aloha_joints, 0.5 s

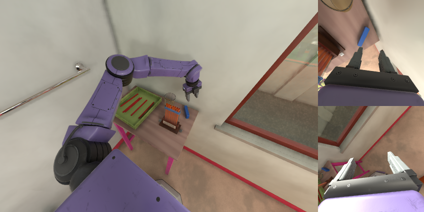R joints 136 136 88 141 43 124 -7, 299 -479 293, 58 -6 -81, -46 -84 -27, 94. L joints 112 29 58 75 95 73 73, 640 152 178, 20 -15 -97, 79 -56 25, 48. Torso joints 772. Base. Head 35 49. Camera 114 45 657, 54 38 -75, 57 -82 0
[1.962, 0.501, 1.012, 1.310, 1.650, 1.266, 1.267, 0.51, 2.382, 2.374, 1.543, 2.467, 0.747, 2.172, -0.114, 1.00, 0.772, 0.000, 0.000, 0.000, 0.610, 0.855]

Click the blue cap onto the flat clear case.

[1.908, 0.320, 0.859, 1.281, 1.460, 1.241, 1.201, 0.51, 2.382, 2.374, 1.543, 2.466, 0.748, 2.172, -0.114, 1.00, 0.772, 0.000, 0.000, 0.000, 0.610, 0.855]
